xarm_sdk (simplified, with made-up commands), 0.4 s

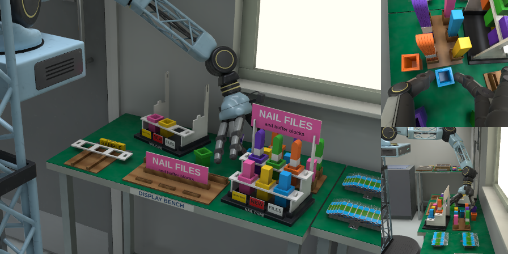R 689 -293 833, -12 -49 -86, -99 15 5, 43, tips 0 -35 176, 30 125 157, 0 32 178, -30 125 157. Camera -756 -957 1605, 78 48 -41, 53 -85 2
arm.set_servo_cartesian([688.8, -292.6, 833.1, 176.7, -30.4, -96.9])
arm.set_gripper_position(241)
arm.move_thumb(0.0, -34.5, 175.8)
arm.move_index(30.3, 125.0, 156.6)
arm.move_middle(0.0, 31.9, 177.9)
arm.move_ring(-30.3, 124.5, 156.8)

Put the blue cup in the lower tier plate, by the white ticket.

arm.set_servo_cartesian([688.4, -292.9, 832.6, 176.7, -30.4, -96.9])
arm.set_gripper_position(134)
arm.move_thumb(0.0, -29.3, 175.0)
arm.move_index(30.3, 122.0, 158.6)
arm.move_middle(0.0, 24.1, 176.2)
arm.move_ring(-30.3, 122.5, 158.8)
